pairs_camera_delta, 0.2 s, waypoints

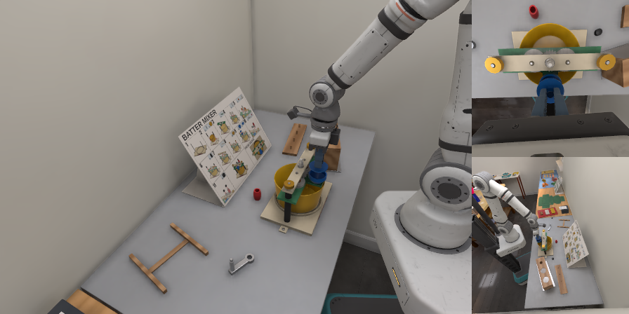R 245 14 877, 8 80 60, 42 -57 71, 13. Base. Camera 741, -7 -80 -60

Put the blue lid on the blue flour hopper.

position x=+2 y=+9 z=+8 rotation rx=-0.1 ry=-0.8 rz=-0.6 grip=-13
